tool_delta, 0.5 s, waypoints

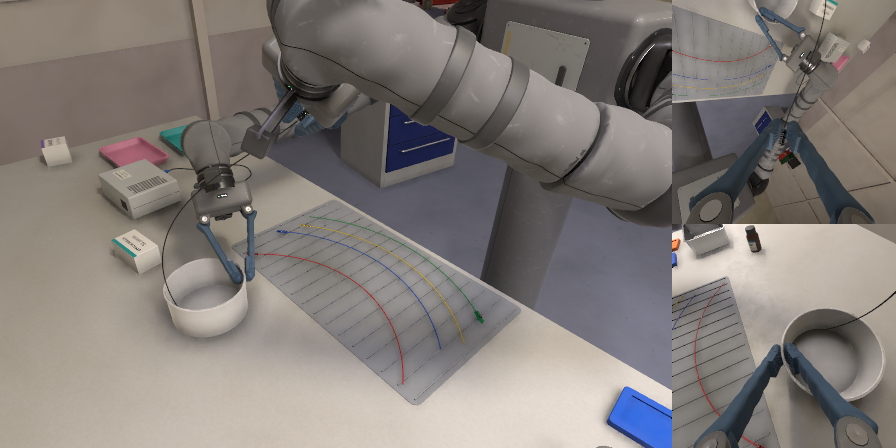R -157 513 598, 31 68 -66, -91 0 -42, 2. L -47 219 572, -16 62 77, -71 -61 34, 8. Camera 567, 0 56 83, 100 -1 0

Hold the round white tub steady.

R500500500500500500498 L524493514485468436492
